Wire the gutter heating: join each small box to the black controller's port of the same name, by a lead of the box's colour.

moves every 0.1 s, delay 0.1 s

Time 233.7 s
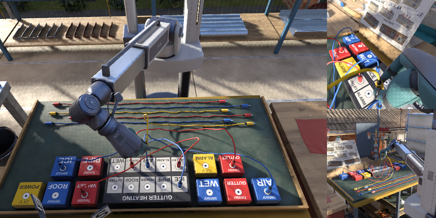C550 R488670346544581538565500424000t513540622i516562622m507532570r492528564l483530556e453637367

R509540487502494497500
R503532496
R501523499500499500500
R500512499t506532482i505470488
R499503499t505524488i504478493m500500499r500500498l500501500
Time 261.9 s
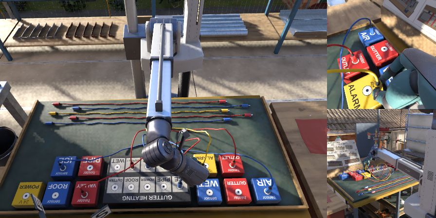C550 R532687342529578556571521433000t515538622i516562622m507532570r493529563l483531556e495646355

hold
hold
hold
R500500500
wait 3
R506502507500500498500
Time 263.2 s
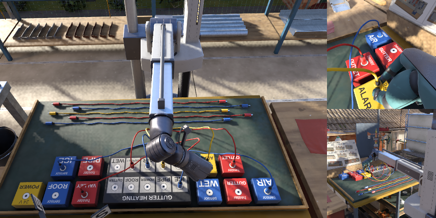C550 R537691348535576554572515432000t515538622i516562622m507532570r493529563l483531556e497652362

R500505500
R499504499
R499504499
R499503500
R500502500
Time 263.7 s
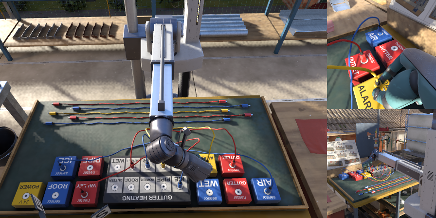C550 R537693348535576554572515432000t515538621i516562622m507532570r493529563l483531556e496654362

hold
hold
Rt501518492i503481494
Rt502521491i504478493
R499502500501500498500t502519492i504479493
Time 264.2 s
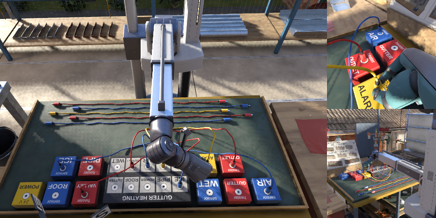C550 R537693348535576554572515432000t515538621i516562622m507532570r493529563l483531556e497654362

R498504499
R499503499499500499500t500514494i500484495r499500499
R500502500497500502500t500515494
R501501501492499507500
R502500502487498511500
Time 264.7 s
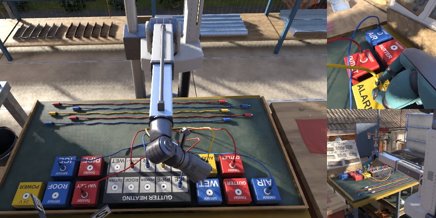C550 R537694348533580550572513432000t516538622i516561622m507532570r492529563l483531556e498654364

R502500502485497513500t500514495i503485496
R501500502485497514500
R501500502485498513500i502486496
R501500502486498512500t499513494
R500500500491498508500t499513495
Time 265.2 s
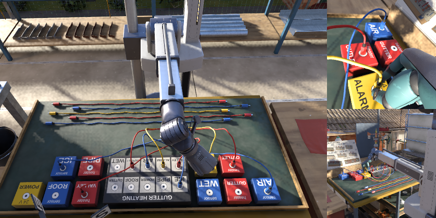C550 R538694348511596527573511432000t516538622i516561622m507532570r492529563l483531556e507646375

R500501499i502487497
R499501499
hold
hold
R498502499502500498500t500518492i502484495m500500501l501500502
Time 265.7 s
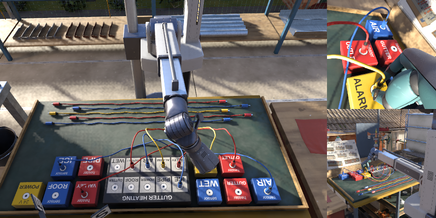C550 R538694348508597524573511433000t516537622i516561622m507532570r492529563l483531556e508646376

R497502498503500496500t502529485i504472489m500500502r500501500
R497504498501500496500t504535479i507465483
R498506499498501496500m500501500r500500499
R498507500496501495500t504537479i506462481m500500499l501500500
R497508500495500495500
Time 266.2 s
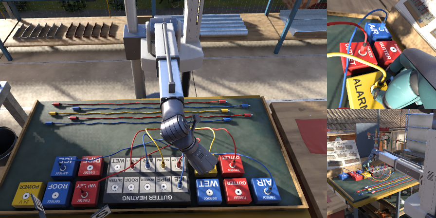C550 R537695348516596523573505432000t516539621i516560622m507533571r492529564l483531557e505649377

R497509500495501495500
R498509500496503496500
R499509500498509498500
R499509500500515500500t506536477i507462481
R499509500500517500500
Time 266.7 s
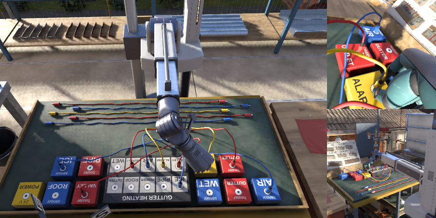C550 R537696348524596516564497423000t515540621i517562622m507532570r492529564l483531557e503652383

R499510500500518500500
R499510500500518500500
R499510500500516500500
R499510499500511501500
hold
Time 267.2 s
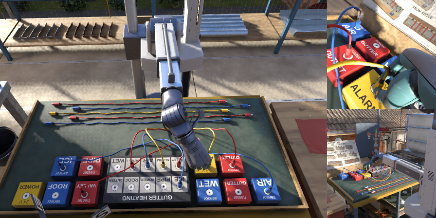C550 R537696349527596508540497409000t514541621i517562622m507532570r492529564l483531557e507652392

hold
R499505499
R499500499
R499498499
R499497499
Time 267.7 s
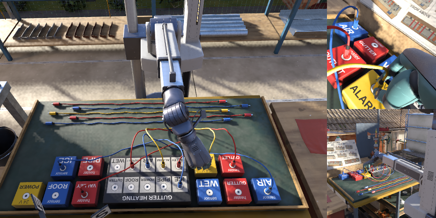C550 R537695349527596509540497408000t514540621i516562622m507532570r492529564l483531557e507651392

hold
R498497499
hold
hold
R498499499t503520491i503479494
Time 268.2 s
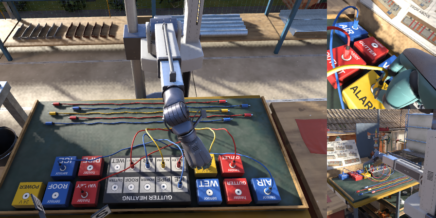C550 R537695349527596509540497408000t514540621i516562622m507532570r492529564l483531557e507651393

R498501499t499500500i500501500r500500499l500500499
Rt500499500r500500499l500500499
R497499498r500500501l500500501
R491489496t500500499i500501500r500500501l500500501
R484477494t500500499
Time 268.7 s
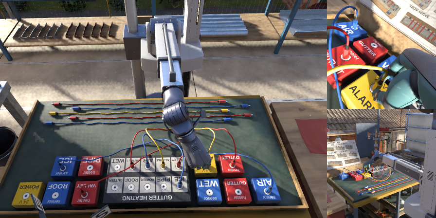C550 R535694348527596508539497408000t514537622i516564622m507532570r493529564l482530557e506650392

R478467492t500496499i499504500m500500501
R472461490t500491500i499505500m500500503r499500503l500500502
R464458491500500501500t500492501i499503500m499502510r499501510l500501508
R456458495499501503500m500501507l501500509
R449468503497503507500i500499500m499503511l500501509
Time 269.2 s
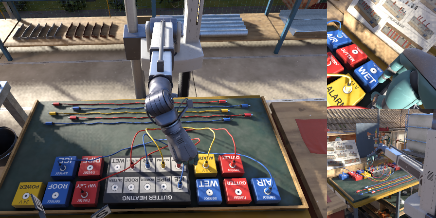C550 R518673344525597507539497408006t514530622i515567623m507534578r492529573l482531563e492631388

R443480511496504511500i500499500r500502504l500501507
R441488515497504513500m500502507r500501503l499502504
R440491517497505513500t501500500i500499500m500501503r500501502l500501502
R440494519497505513500m500501502l500501502
R440496520497504514500
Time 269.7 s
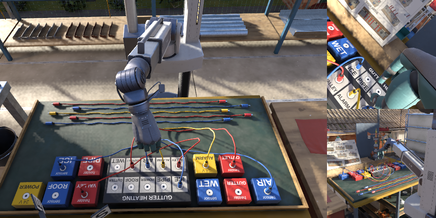C550 R485665351503600499532498405007t515529622i515566623m506536586r492531578l482532569e475623400

R441498520497504514500
R440499521497505514500
R441500522497505514500
R442501523498505514500
R442502524498505514500
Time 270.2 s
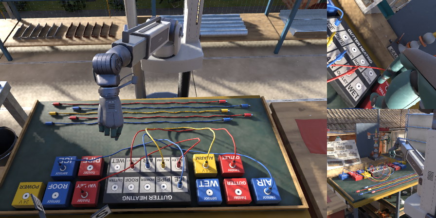C550 R452664363478597494524499403007t515529622i515566623m506536587r492531578l482532570e460623414

R442502524498505515500
R442502525499504515500
R443503527499504515500
R444504528499505515500
R444505528499505515500
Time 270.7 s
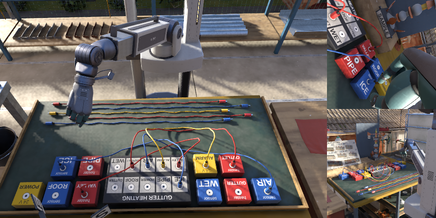C550 R420664377453588493516500401007t515529622i515566623m506536587r492531578l482532570e446626428

R445508529499505515500
R447512530500505515500
R449519530500505515500
R450525529500504515500
R454533528501504514500
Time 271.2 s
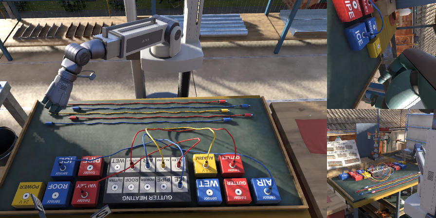C550 R389672394431573497507502400007t515529622i515566623m506536587r492531578l482532570e434638442

R459540525501504512500
R470541519500503510500
R480538513500502507500
R489530507500501504500
R495522503501500502500
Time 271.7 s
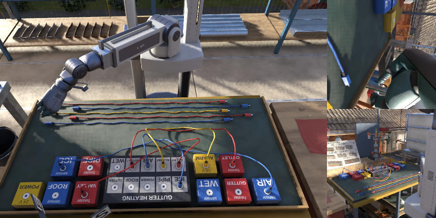C550 R374691403421562500502503400007t515529622i515566623m506536587r492531578l482532570e427657449

R499512501501500501500
R500504499
hold
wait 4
R501501498
hold
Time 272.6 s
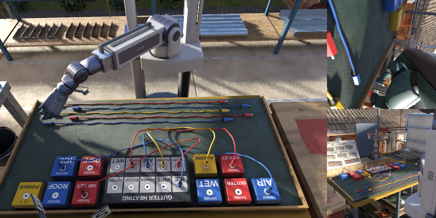C550 R374694404421561500502503400007t515529622i515566623m506536587r492531578l482532570e427660449

hold
hold
R500512499
R500523498
R500524498
R501519498
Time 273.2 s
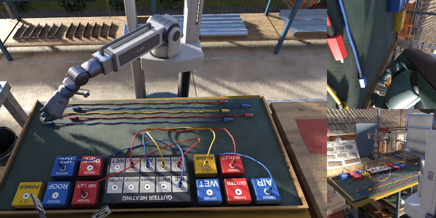C550 R373700403421561500502503400007t515529622i515566623m506536587r492531578l482532570e427666448

R501513498
R500510499
R500507499
R500504499
R500503499
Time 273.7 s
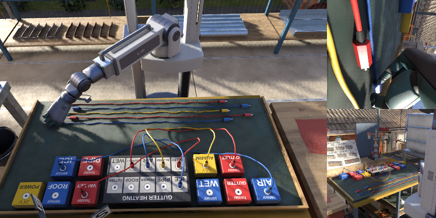C550 R374706403421561500502503400007t515529622i515566623m506536587r492531578l482532570e427670448

hold
R500502499
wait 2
R500503499t501503500i501496499
Rt501504500i501495499
Ri501496499
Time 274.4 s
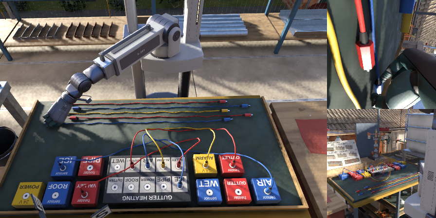C550 R374706403420561500502503400007t514530622i515566623m506536587r492531578l482532570e427671448

Rt501505500i500499500
R500504500t501505500
Rt501505500
R500504499t501505500i500497500
Rt501505500
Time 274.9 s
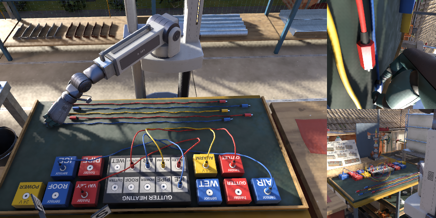C550 R374707403420560500502503400003t514534623i515567623m506536587r492531578l482532570e427671448

Rt502506499
Rt502506499i501495499
Rt502506499
hold
Rt502508497i501494499m500500499
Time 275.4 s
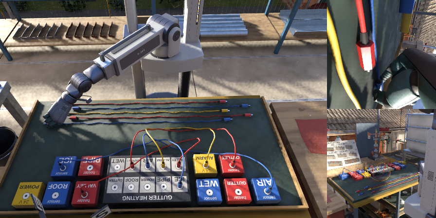C550 R374707403420560500502503400000t513537623i515566623m506537587r492531578l482532570e427671448

R500503499t504521490i503479495m500498496r500499496l501499497
R500502499t506532481i506466487
R500501500t506532481i507463485m500498496r500499496l502499496
R500499500i507464484m500498496r500499496l502500496
R500498500m500498496r500499496l502500496
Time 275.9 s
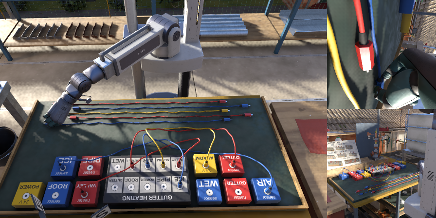C550 R374706403421561500502503400000t515541621i516563622m506536584r492530574l483531565e427670448

R500496500t504529483i506469487m500498496r500499496l501499496
R501494499t502522489i504478493m501499496r500499496l501499496
R501492499t501515493i502486496m501499496r500499496l500499496
R502488499m501499496r500499496
R503487499m500499496r500499496l500500498
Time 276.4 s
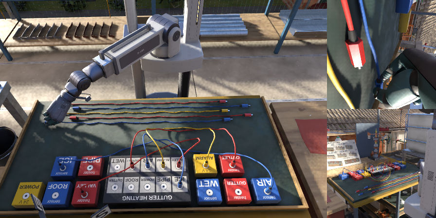C550 R374702403421561500502503400000t515540621i516564622m507535579r492529568l483530559e427667448

R502491499m500499496r500500496
Rt501514494m500499496l500501499
Rm500499496r500500497l500501499
Rm500499496
R501499499
R505488498500500499500m500499496r499501498
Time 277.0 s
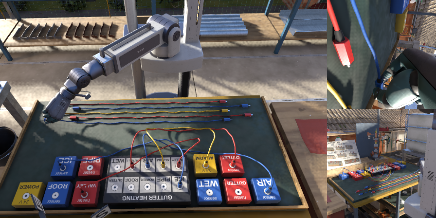C550 R374700403421561500502503400000t515540621i516564622m507533573r492528565l483531557e428665448

R510474496500499498500
R512462491500499495500
R513454485500499491500
R516449478500498486500t501516493i503482495r500500499
R520449471500497482500t501520491i503478494
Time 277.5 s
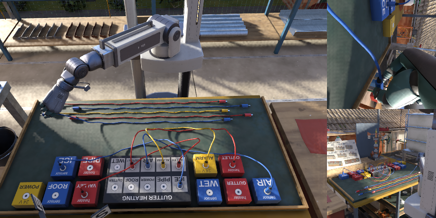C550 R380682398428569499504503400000t515540621i516564622m507533570r492529564l483531556e428644443

R527458464500497477500t502523489i504475492
R533469460501496474500t503526486i505471489
R537481458502496472500t505530483i506469488
R540491458502496472500t505533480i506466485
R543497459502495471500
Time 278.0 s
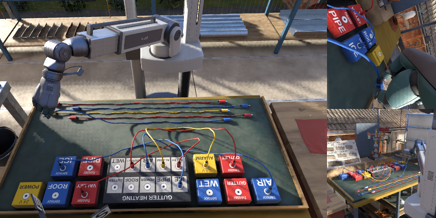C550 R399665379466594498511502401000t514540621i516562622m507532570r492529564l483531556e423622423

R544499461502495471500
R545502462503495471500t506532481
R546504464504496471500
R546508465504496471500
R545512466504495471500
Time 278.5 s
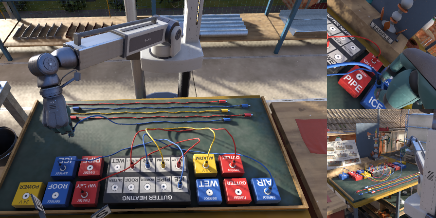C550 R426665359517598504521501402000t512541621i517562622m507532570r492529564l483531556e420623402

R544520467505495471500
R540528469505496473500
R528536478504497481500t509532481
R514539489502499490500
R505533496501500496500
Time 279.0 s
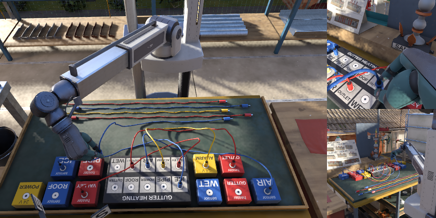C550 R447678346556581515528499404000t512541621i517562622m507532570r492529564l483531556e420644385

R501524499
R500512499t508530483i504470487
R500504499t507522489i502478492r500500498l501500500
Rt507515494i501486496
hold
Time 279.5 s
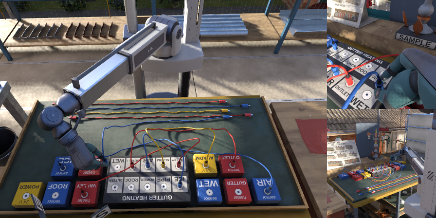C550 R448686345558580516528499404000t514540622i516562622m507532570r492529564l483531556e420650385

Rt503515494
Ri502486496r500500499
R502501500
R509503502499500500500
R517506503497500500500
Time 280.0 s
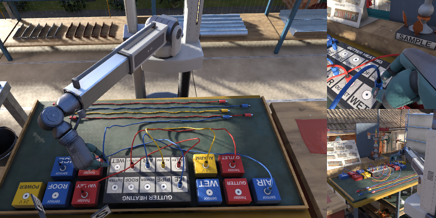C550 R448686345558580516528499404000t517540622i516563622m507532570r492529563l483531556e421651385

R518508503497500500500t500515493l501500501
R514509503498500500500
R507509502
R502507500499500500500
R500506499
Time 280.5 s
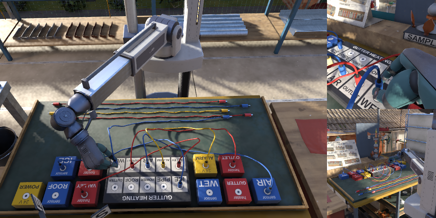C550 R455691347558581512528495404000t516540622i516563622m507532570r492529563l483531556e427655388

R500505500
R500504500
R500504499
Rt500516493i503483495l500500501
Rt500519491i504479494
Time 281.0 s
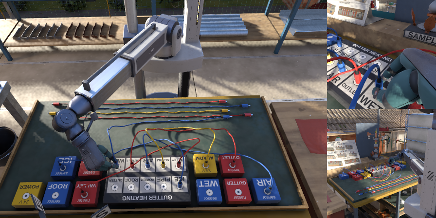C550 R455693347558581512528494404000t517540621i516563622m507532570r492529563l483531556e427657388

R500503500t500523489i504475492
Rt501526487i504472490
Rt502529484i503469487
Rt503532481i502466484
Ri506466485
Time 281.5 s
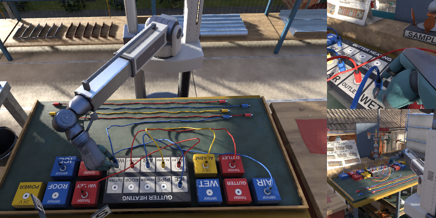C550 R455693347558581512528494404000t515540622i516562622m507532569r492529563l483531556e427657389

hold
Rt504532482i506468486
R501501498502500501500t503527486i505473490
R501501497503500502500t502523489i504477492
R501501497502500503500t501520491i503481494
